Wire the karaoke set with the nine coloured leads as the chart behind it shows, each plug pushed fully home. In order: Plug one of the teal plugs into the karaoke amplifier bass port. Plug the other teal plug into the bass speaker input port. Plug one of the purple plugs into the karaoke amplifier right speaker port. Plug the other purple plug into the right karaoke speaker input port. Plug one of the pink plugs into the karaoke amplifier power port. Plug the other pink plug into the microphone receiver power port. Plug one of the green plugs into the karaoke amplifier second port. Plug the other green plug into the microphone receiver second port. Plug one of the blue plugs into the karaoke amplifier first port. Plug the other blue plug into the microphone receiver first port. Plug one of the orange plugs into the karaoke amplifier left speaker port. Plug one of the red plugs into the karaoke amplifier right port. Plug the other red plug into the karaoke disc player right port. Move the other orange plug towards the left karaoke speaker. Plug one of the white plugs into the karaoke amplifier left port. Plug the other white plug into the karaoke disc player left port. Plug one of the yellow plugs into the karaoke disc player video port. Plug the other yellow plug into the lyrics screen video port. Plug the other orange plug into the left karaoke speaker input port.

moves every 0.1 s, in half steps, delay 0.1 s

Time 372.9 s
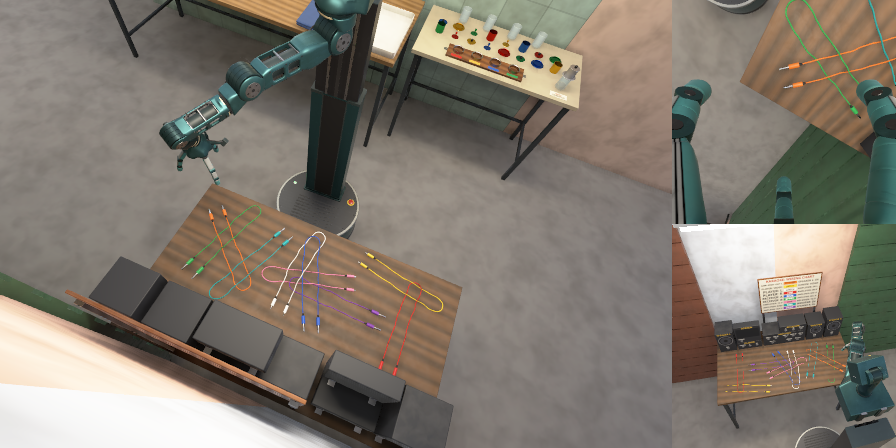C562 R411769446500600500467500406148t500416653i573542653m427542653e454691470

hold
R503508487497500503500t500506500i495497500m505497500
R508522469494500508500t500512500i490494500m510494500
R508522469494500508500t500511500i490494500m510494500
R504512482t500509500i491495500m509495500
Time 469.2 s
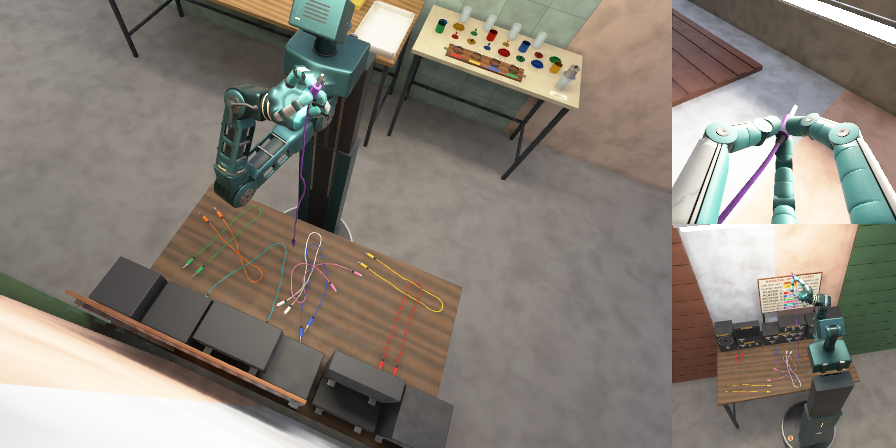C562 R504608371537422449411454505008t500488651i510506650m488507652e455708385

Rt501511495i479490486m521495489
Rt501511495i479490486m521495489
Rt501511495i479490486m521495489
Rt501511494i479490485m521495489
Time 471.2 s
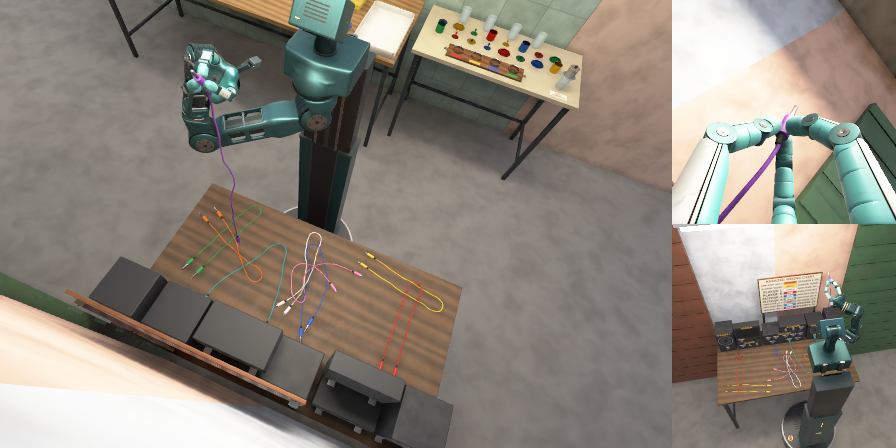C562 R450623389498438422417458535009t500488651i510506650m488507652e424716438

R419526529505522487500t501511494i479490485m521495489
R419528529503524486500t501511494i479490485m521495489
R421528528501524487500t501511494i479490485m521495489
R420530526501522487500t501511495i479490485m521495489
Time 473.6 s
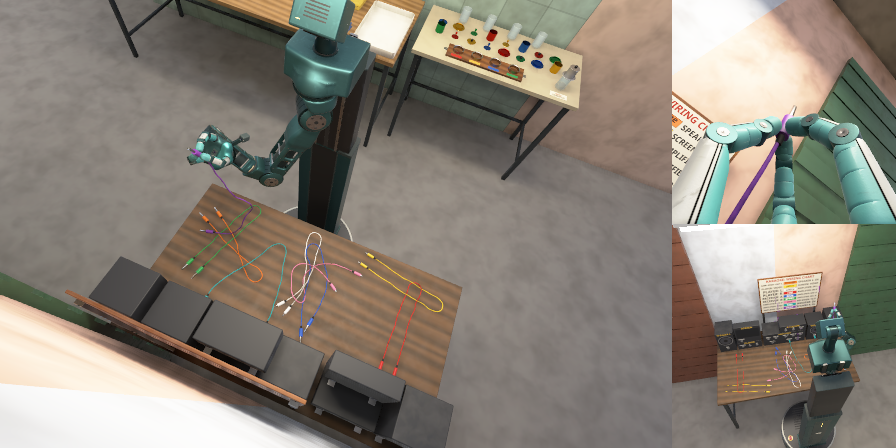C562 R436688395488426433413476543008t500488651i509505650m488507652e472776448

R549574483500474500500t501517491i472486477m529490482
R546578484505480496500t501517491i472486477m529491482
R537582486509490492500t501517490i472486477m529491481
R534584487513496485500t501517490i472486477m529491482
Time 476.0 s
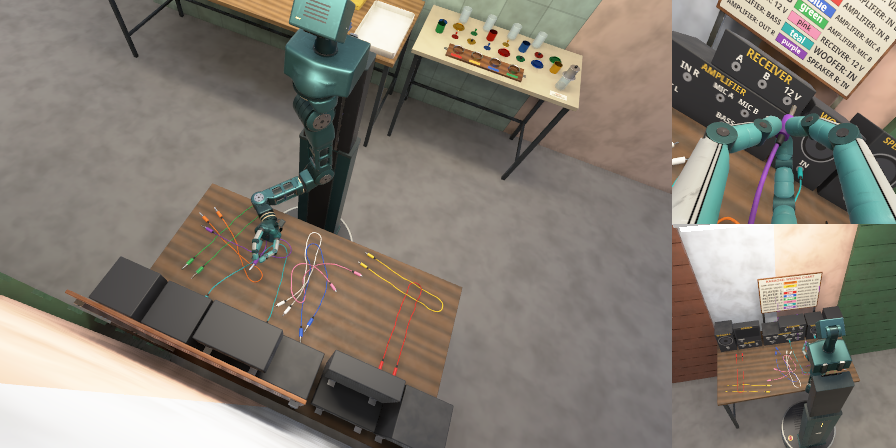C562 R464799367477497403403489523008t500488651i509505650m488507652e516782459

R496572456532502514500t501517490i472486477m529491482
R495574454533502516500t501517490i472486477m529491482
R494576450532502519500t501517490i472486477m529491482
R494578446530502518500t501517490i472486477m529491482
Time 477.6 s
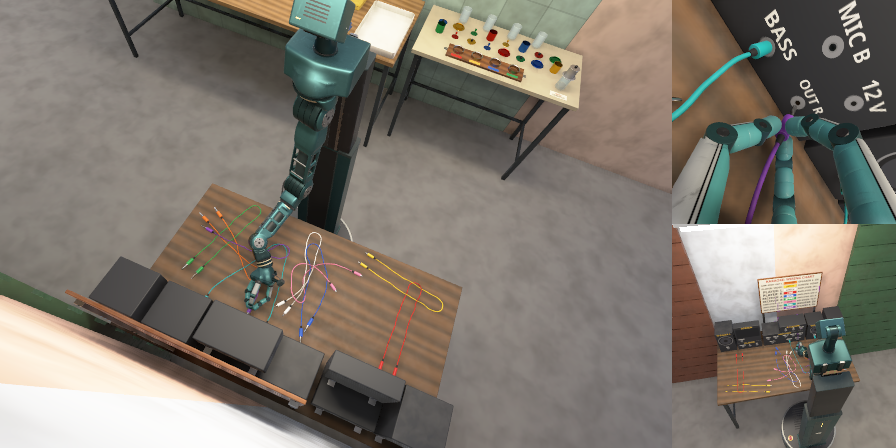C562 R459836337469534411413453513008t500488652i509505650m488507652e497781440

R493500490t501511494i478490485m522496489
R494500492t501511494i478490485m522496489
R497500493t501511494i478490484m522496488
R498500490t501511494i478490484m522496488
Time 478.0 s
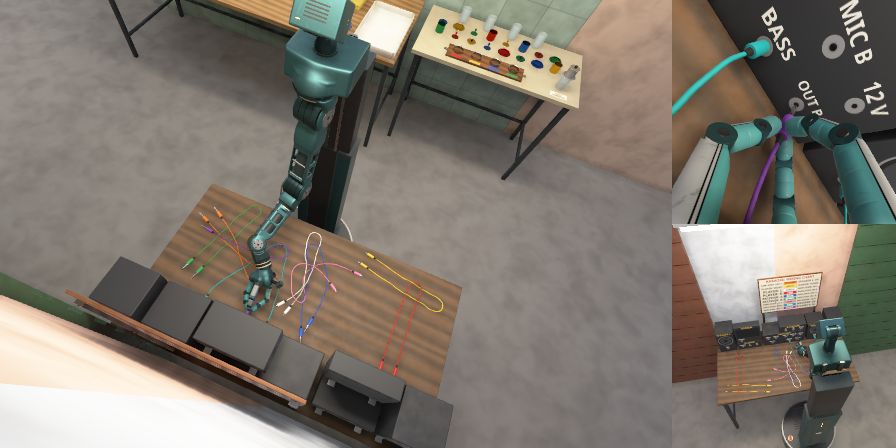C562 R457836335469534411413453513008t500488652i509505650m488507652e495781438

R499500492t501511494i478490484m522496488
Rt501511495i478490485m522496489
Rt501511495i478490485m522496489
Rt501511494i478490485m522496489
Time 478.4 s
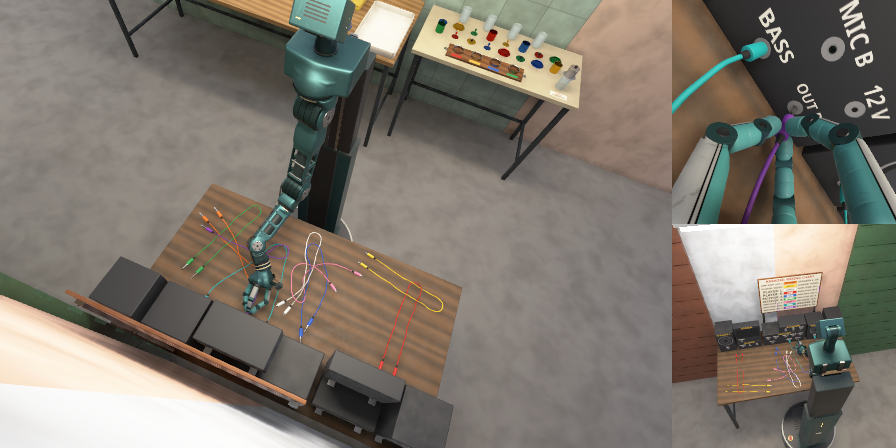C562 R457836334469534411413453513008t500488652i509505650m488507652e495781437

Rt501511494i478490485m522496489
Rt501511494i478490485m522496489
R498500496t501511494i478490485m522496489
R497500493t501511494i478490485m522496488
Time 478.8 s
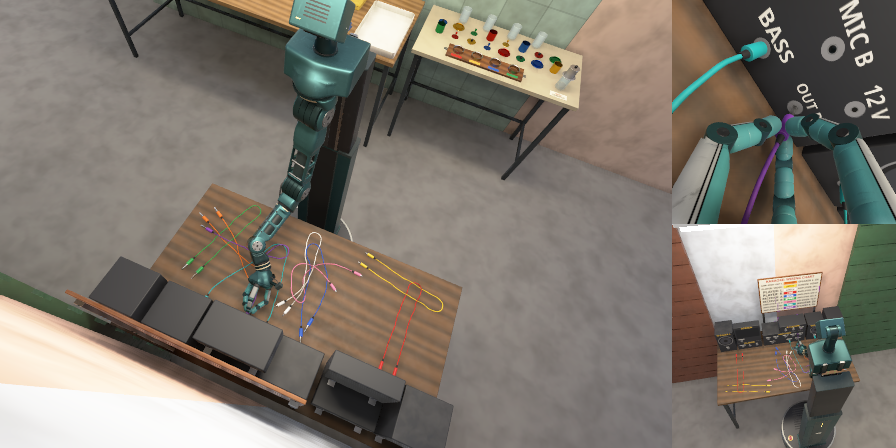C562 R457836334469534411413453513008t500488652i509505650m488507652e495781437

R496500491t501511494i478490485m522496488
R496500491t501511494i478490485m522496488
R496500491t501512493i477490483m523495487
R493500490t501514492i475488481m526493485
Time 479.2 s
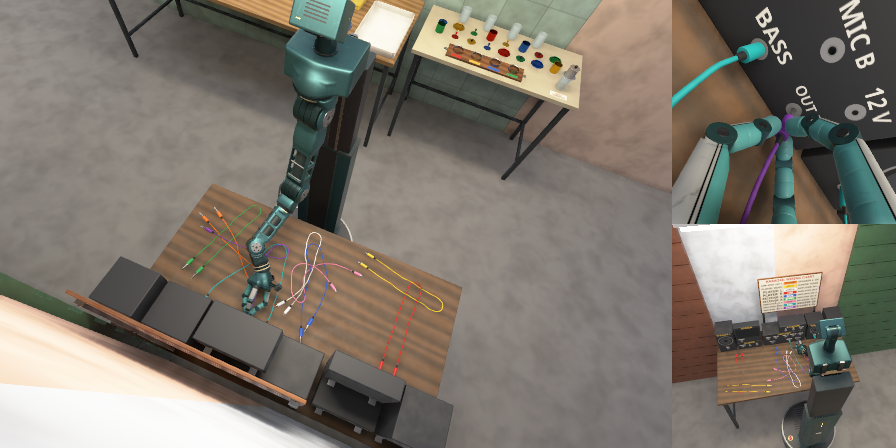C562 R457836333469534411413453513008t500488651i509505650m488507652e494780435

R493500488t501517491i473487479m528492483
R494502485t501517490i472486477m529491481
R494502485t501517490i472486477m529491481
R494500487t501517490i474488480m529491481
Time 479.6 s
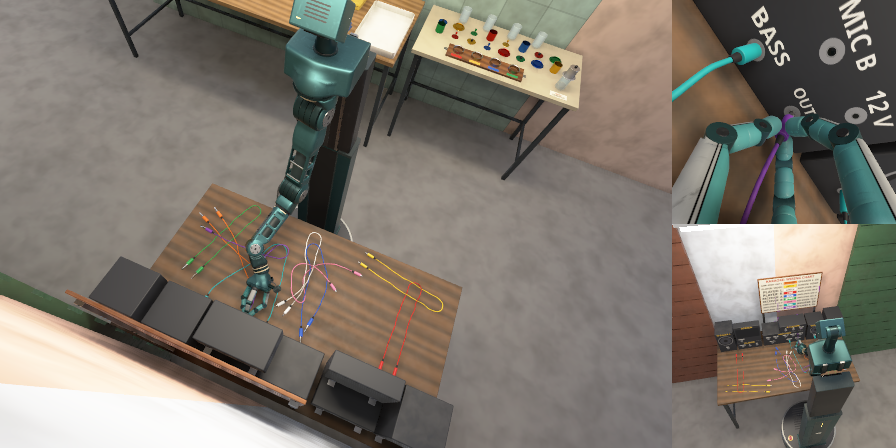C562 R456836331469534411413453513008t500488651i509505649m488507652e493780433

Rt501517490i474488480m529491481
R495500489t501517490i474488480m529491481
Rt501517490i474488480m529491481
Rt501517490i474488480m529491481
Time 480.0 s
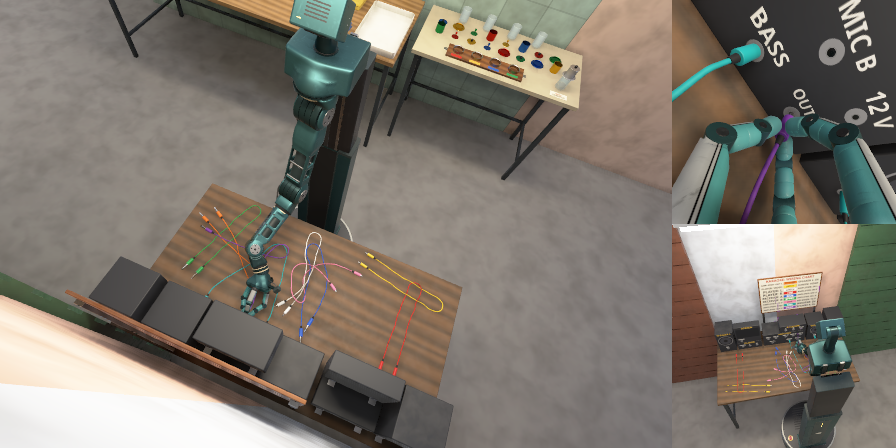C562 R456836331469534411413453513008t500488651i509505649m488507652e492779433

Rt501517490i474488480m529491481
Rt501517490i474488480m529491481
R493502490t501517490i474488480m529491481
R491502489t501517490i474488480m529491481
R491500484t501517490i474488480m529491481
R489500481t501517490i474488480m529491481
R489502479t501517490i474488481m529491481
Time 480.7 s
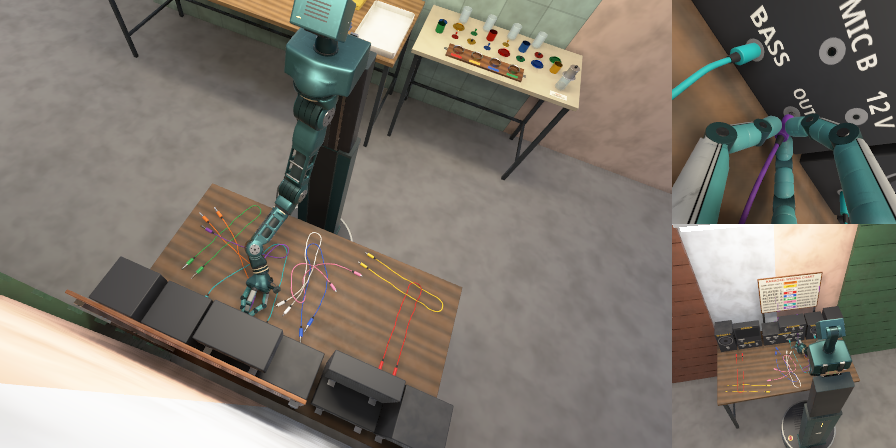C562 R456836331469534411413453513008t500488651i509505649m488507652e492779432

R488502477t501517490i474488481m529491481
R489502479t501517490i474488481m529491481
R489502481t501517490i474488481m529491481
R490500482t501517490i474488481m529491481
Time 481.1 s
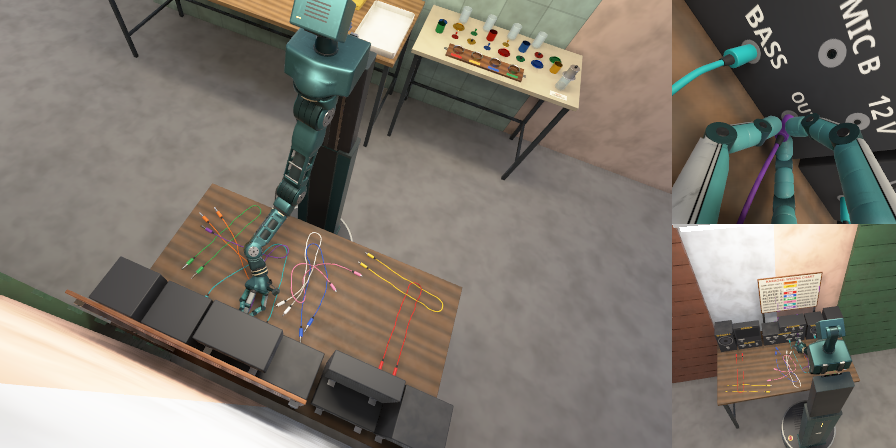C562 R455836328469533411413453513008t500488651i509505649m488507651e490778429

Rt500520488i477487484m527484480
hold
hold
R495500493t500512493i485492491m517490489
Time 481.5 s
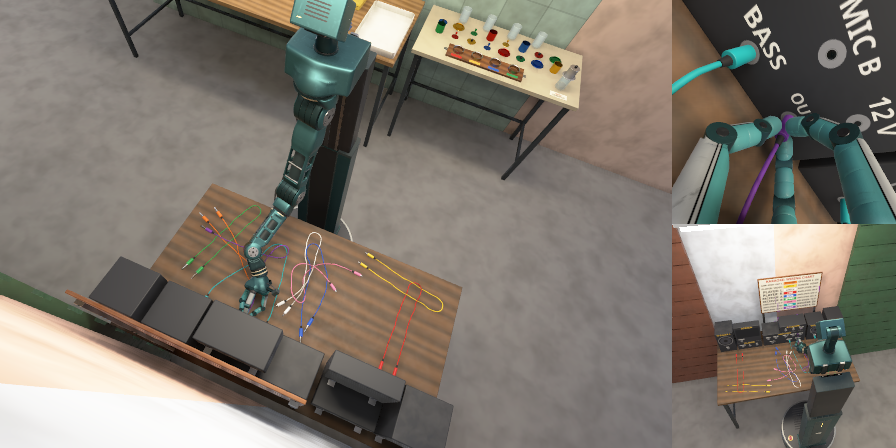C562 R455836328469534411413453513008t500488651i509505649m488507651e490778429

R498500501t500502499i497498499m503498499
R499500503t500499500i501500500m499500500
R499498503t500499500m499501500
R501490508t500498499i501501499m499501499
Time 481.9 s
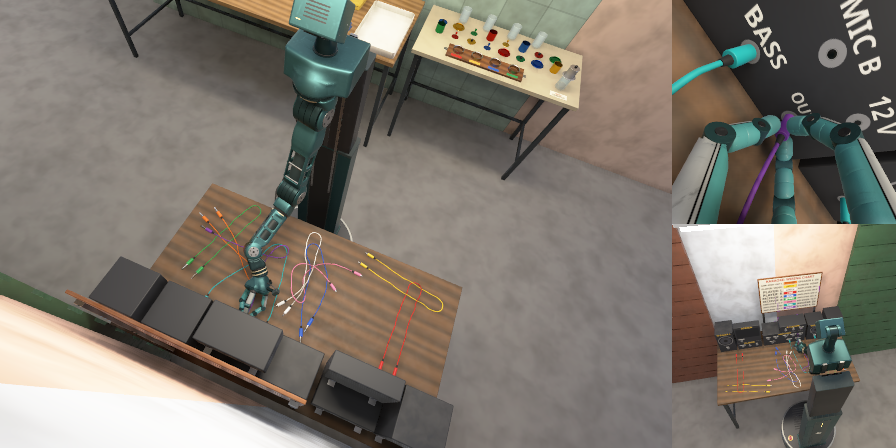C562 R455836328469534411413453513012t500486652i511506650m486508652e491779431

R505480515t500498499i502501499m498501499
R512466528t500498499i502501500
R514456542500502500500t500499500i501500500
R507458562502514499500t500498501i502501502m499501501
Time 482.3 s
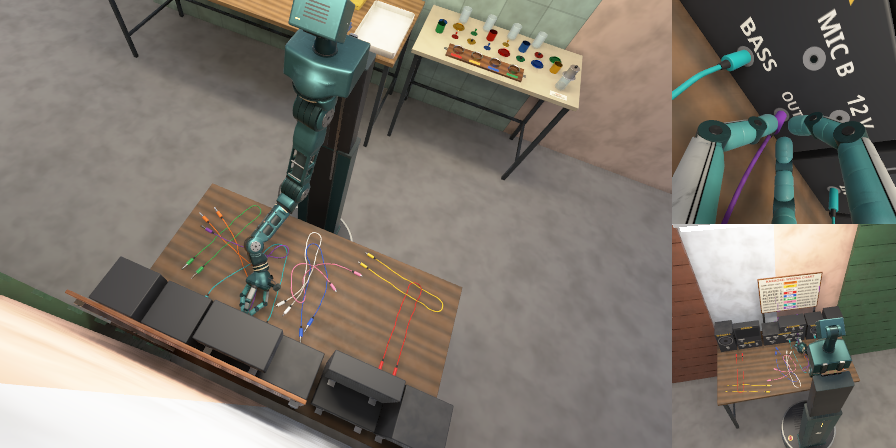C562 R456830333469534411413453513016t500483651i512507649m485509651e494780436

R499466577504526498500t500498501i503502502
R488478577506532498500t500498501i504502502
R478488571505536496500
R475494563505538496500i502501501m499500500
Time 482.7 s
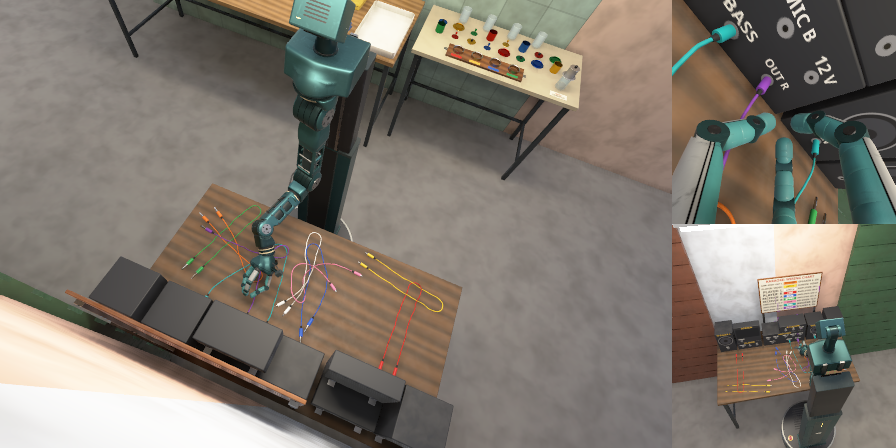C562 R454824351451539422416454530021t500481652i516509651m483510652e507783453

R474498560507538495500
R473500558507538495500
R471502558505538496500
R470502557505538496500
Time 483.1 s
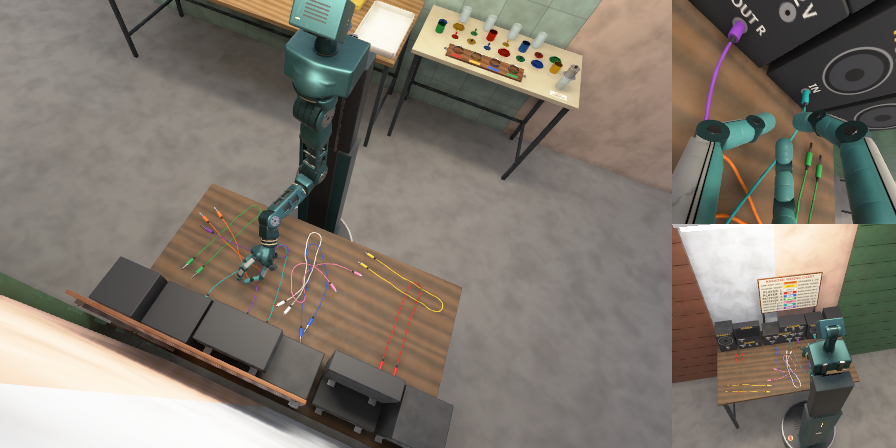C562 R448824363435544438425455548022t500481652i516510652m483510652e511783459

R472502556505538496500
R471502554504538494500
R469504553504538494500
R469504553504540494500
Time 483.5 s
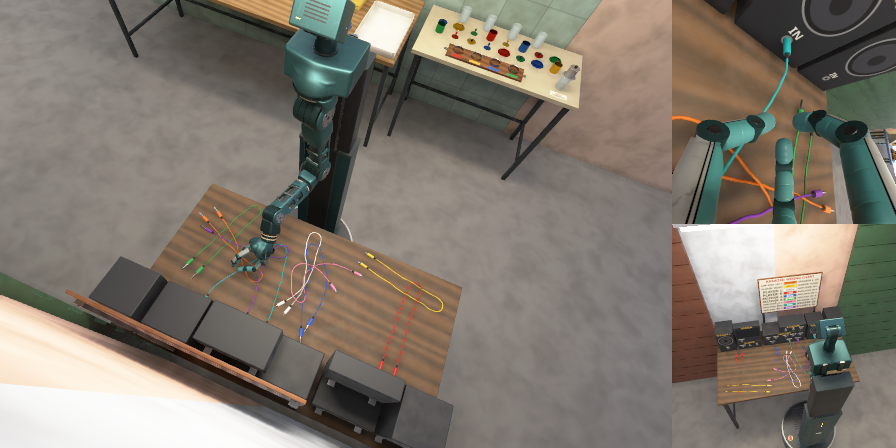C562 R441824375422548460439456566022t500481652i516510652m483510652e514782463

R469506555503538492500
R469506553503538492500
R469506553503538492500
R468506551501538493500
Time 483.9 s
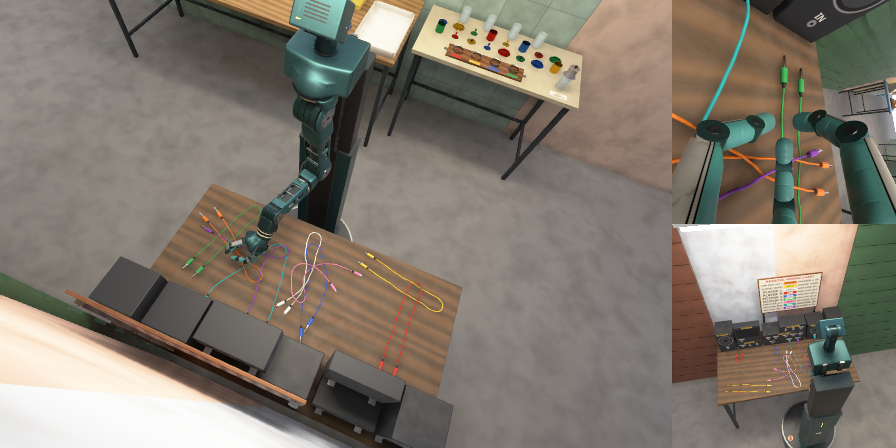C562 R434826388417553484457458580022t500481652i516510652m483510652e514782464

R466508552501538493500
R466510552501538493500
R466510552499538492500
R468510551499538492500
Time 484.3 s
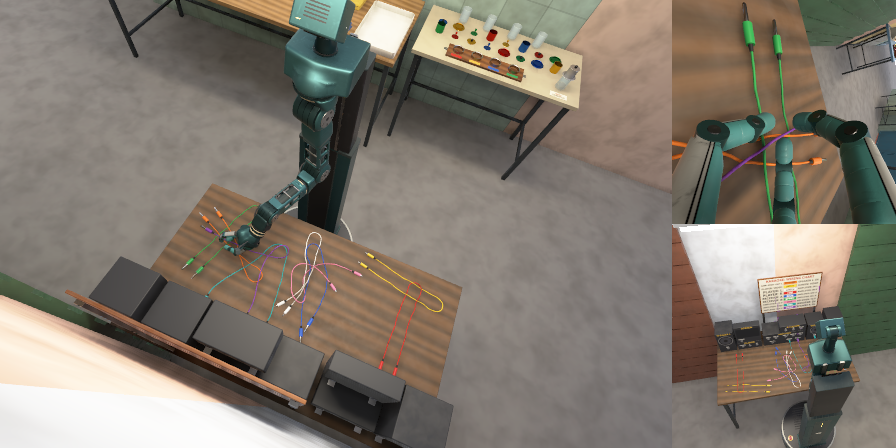C562 R427828400419558507479459589022t500481652i516510652m483510652e513783461

R468512551499538494500
R470514546499534494500
R475514537498528494500
R482516528498520496500
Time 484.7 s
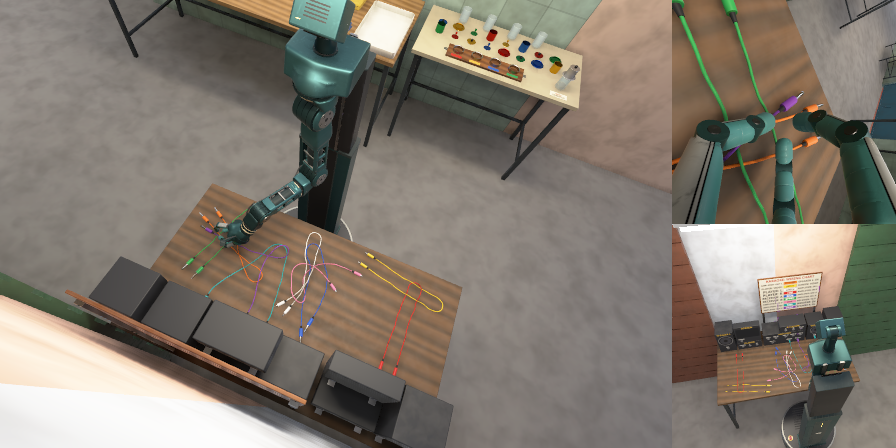C562 R420831411427563527500461592022t500481652i516510652m483510652e511783457

R488518518501514497500
R495512509
hold
hold
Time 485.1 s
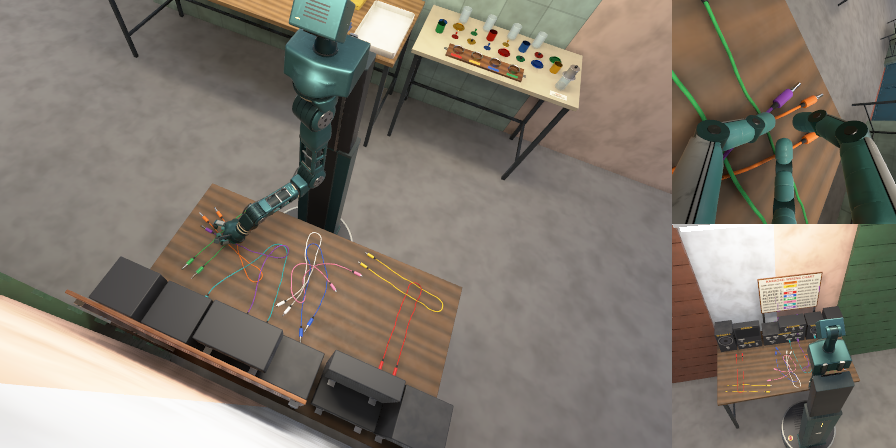C562 R418834414431564533508461592022t500481652i516510652m483510652e509783455

R500500500
R496500502t500502500i498499500m502499500
R482502504497502499500t500501499i498499499m502499499
R468504507496504495500t500504498i494497497m506496497
R460506509497506493500t500500501i501500500m500500501
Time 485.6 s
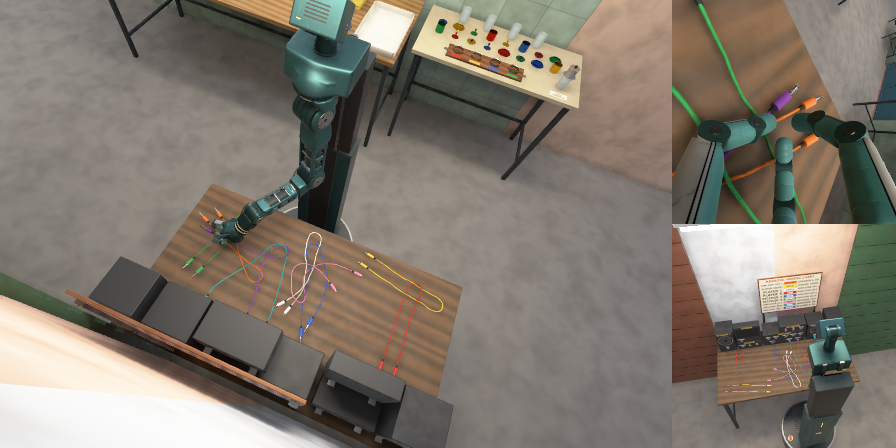C562 R416834415431565533508462592019t500482651i515509652m484509652e508783454

R460506509498506494500t500501500i498499499m502499499
R460506509496504495500t500503499i496498499m504498498
R463508510496504495500t500501501i501501502m500500501
R475512507t500499501i502501501m499501501
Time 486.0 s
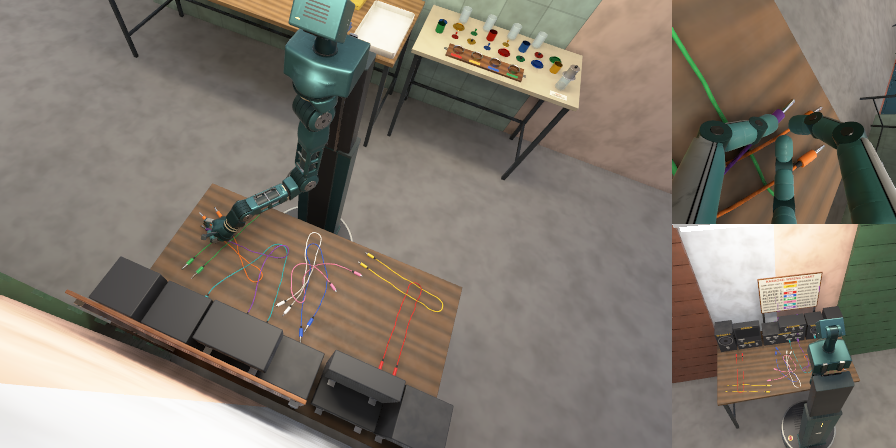C562 R406836417436569534511464593012t500485651i512507651m488507650e500783449

R489518505t500503499i498499499m503498499
R497516503t500501500i499500500m500500501
R498512501t500503499i496498499m503498499
Rt500503499i496497498m504498498
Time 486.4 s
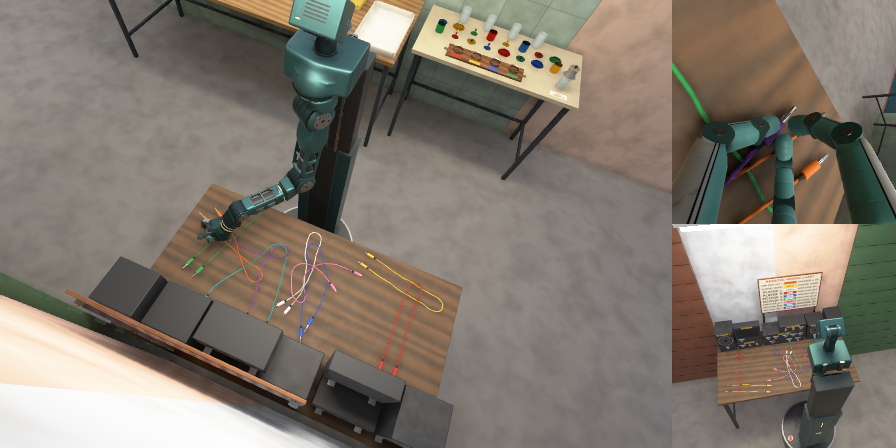C562 R404839418436569534511464593011t500486651i512507651m488507651e499783449

Rt500498501i502501501m498501501
hold
Rt500502501i500500502
hold
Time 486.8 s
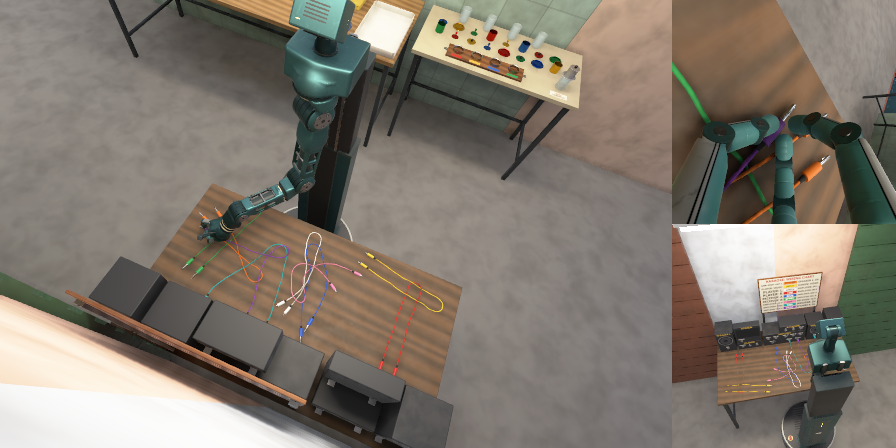C562 R404839418436569534511464593013t500485652i512507652m487507652e499783448

Rt500499500
Rt500501499i498499499m503498499
Rt500504499i496498498m506497498
Rt500505499i496498498
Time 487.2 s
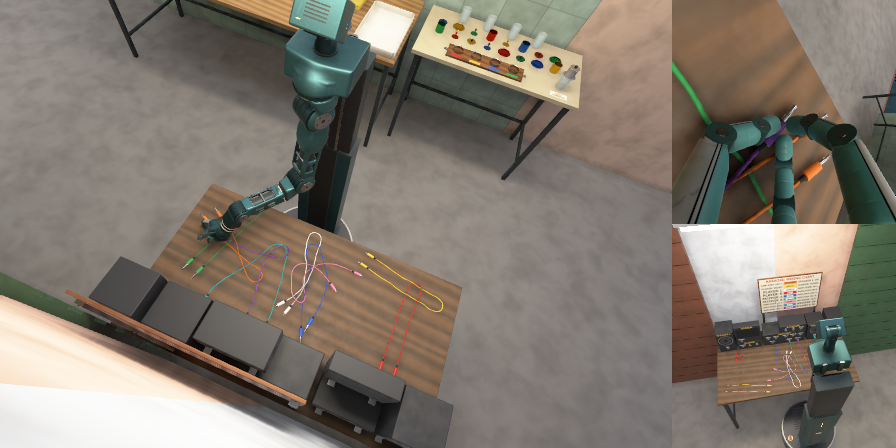C562 R404839418436569534511464593009t500488652i510506652m488507652e499783449

Rt500502499i498499499m503498499
hold
R494500496
R483500492
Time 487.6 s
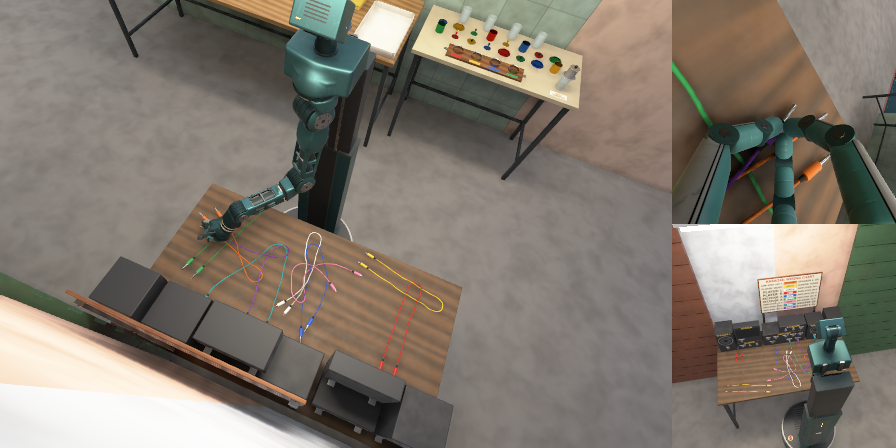C562 R404839418436569534511464593004t500489651i507504650m489506652e498783448

R475500487
R472500486
R477500488t500501500i501501500m502499499
Rt500498501i503502501m499500500
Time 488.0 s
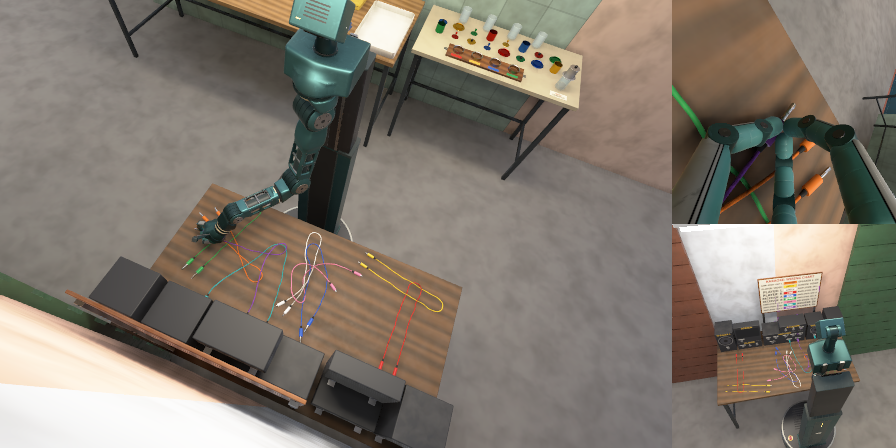C562 R399839415436569534511464593004t500489651i507504650m490506652e494782446

Rt500496501i506503502m497501501
Rt500495501i506503502m497502501
Rt500496501
Rt500497500
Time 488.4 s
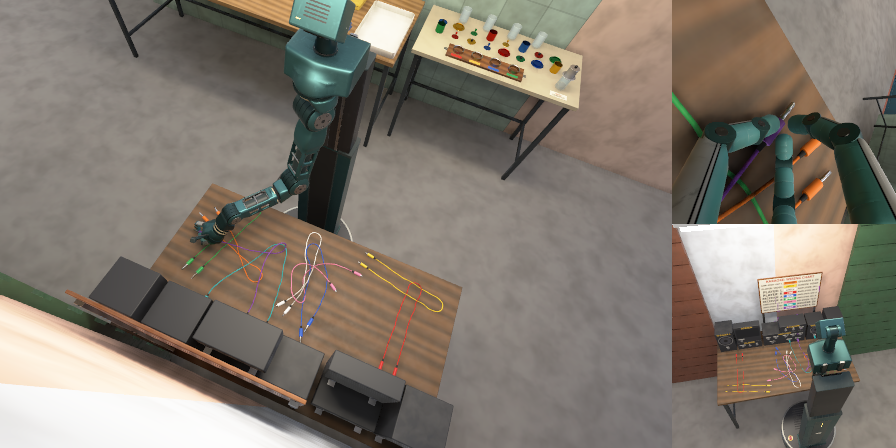C562 R399839415436569534511464593014t500485652i513507652m487507652e493782445

R500494500t500494500i504502500m496502500
R500484500t500493500
R514478496501500502500t500497500
R541482489502500504500m498501500
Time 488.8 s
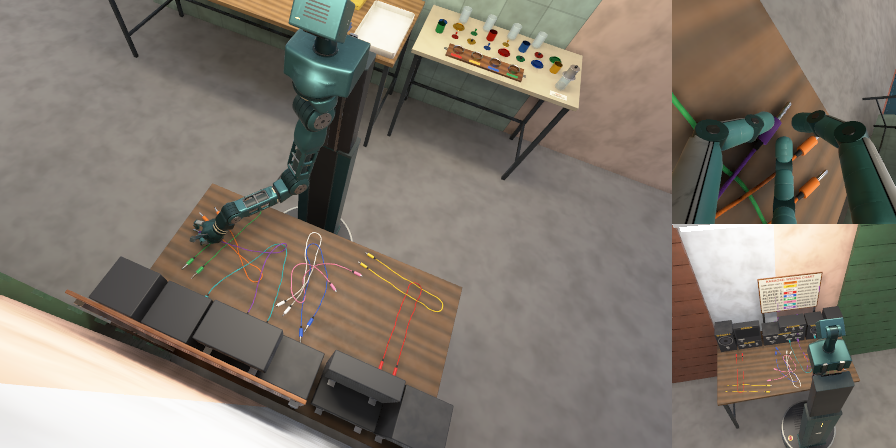C562 R399837415436569534511464593022t500479652i516509652m484509652e493782445

R560488483505500507500t500502500
R567490479506500508500
R552492484503502507500
hold
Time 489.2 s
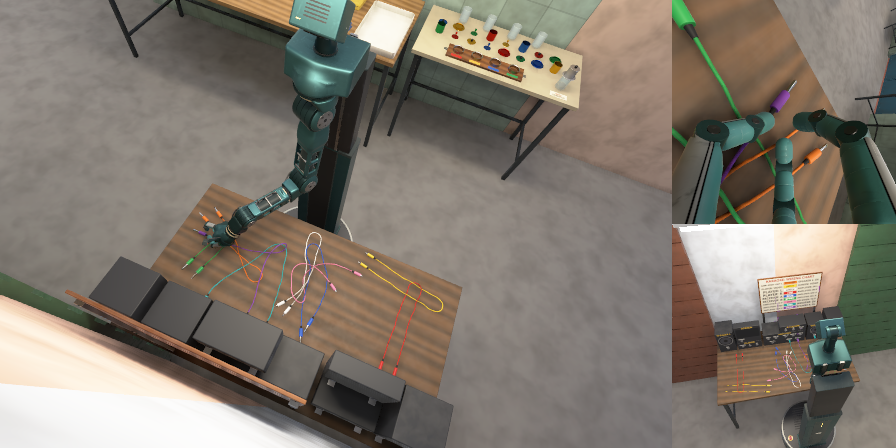C562 R411834411433565536513462592023t500480652i517510652m483510652e501783449

R504500498
hold
hold
R482502504500492500500
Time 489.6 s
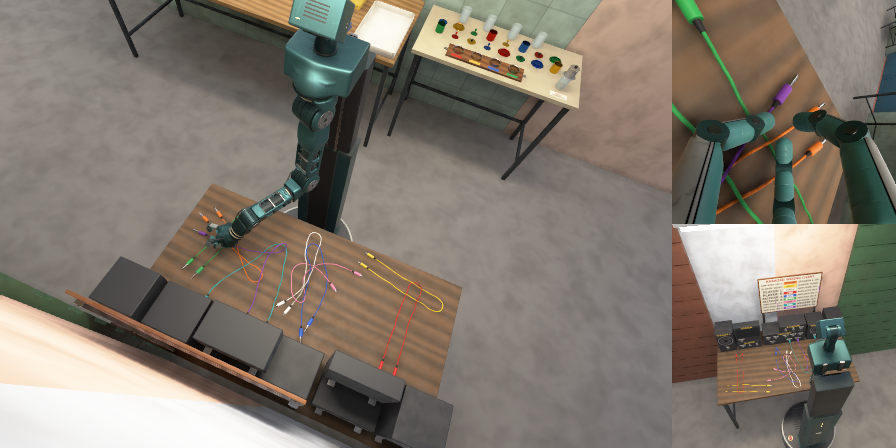C562 R413834411433564536514462592023t500480652i517510652m483510652e503783450

R466504506502486499500
R458506509502486499500
R460506509500486500500
R466512506
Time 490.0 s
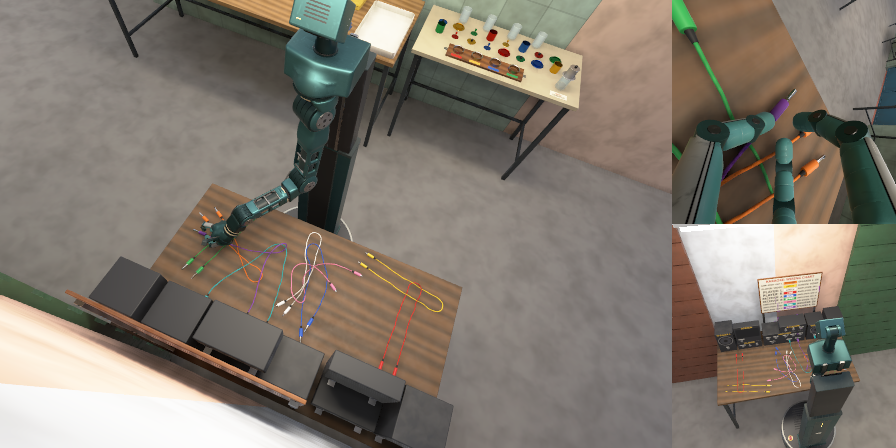C562 R404835412429564530504462592023t500480652i517510652m483510652e500783449

R475520507
R485522505
R493522503
R498518501
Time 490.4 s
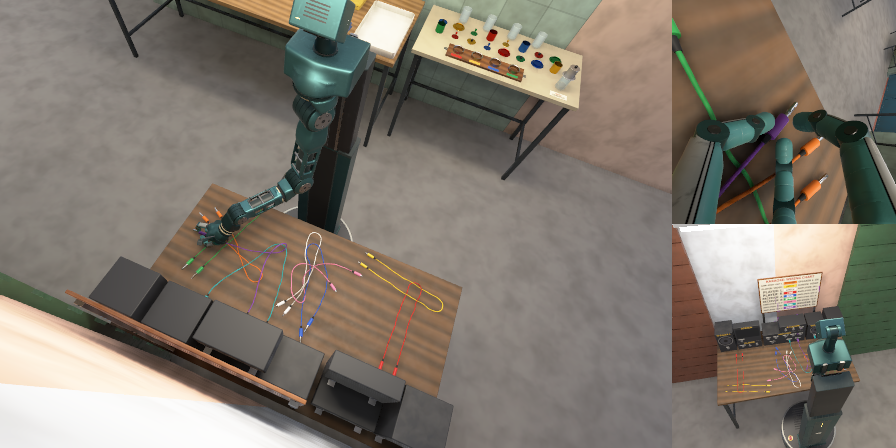C562 R401839413429564529503462592023t500480652i517510652m483510652e497782447

R500512500
hold
Rt500498501
hold
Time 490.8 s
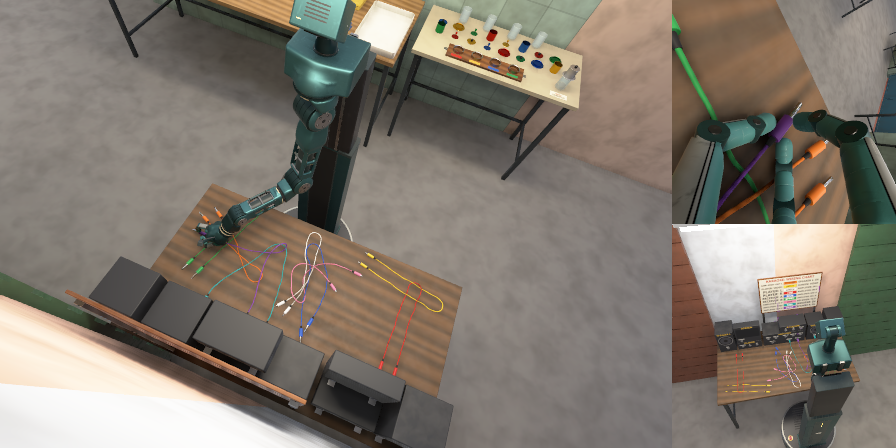C562 R400840413429564529503462592022t500482652i517510652m483510652e497782447

Rt500501501i498499500m502499500
Rt500503500i496498500m504498500
Rt500504500
Rt500504500i496498500m504498500
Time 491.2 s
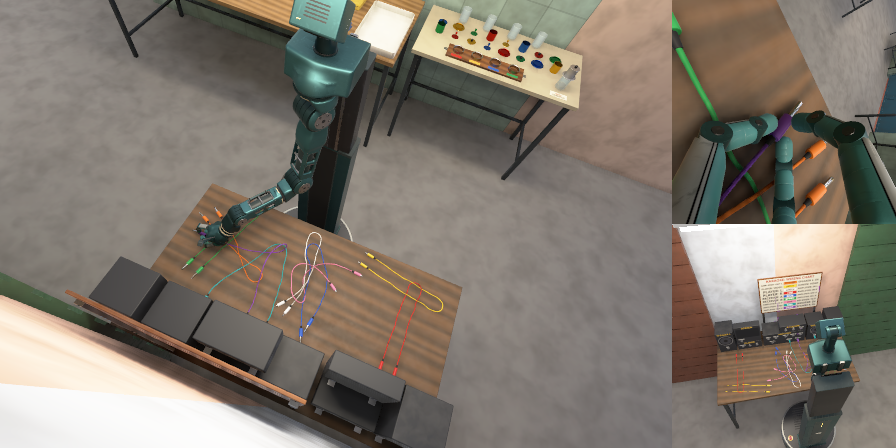C562 R400841413429564529503462592016t500485652i514508652m486508652e497782447

Rt500498500i496498500m499500500
Rt500501499i499499499m502499499
Rt500505498i495497497m507496497
Rt500508497i492495495m511494495
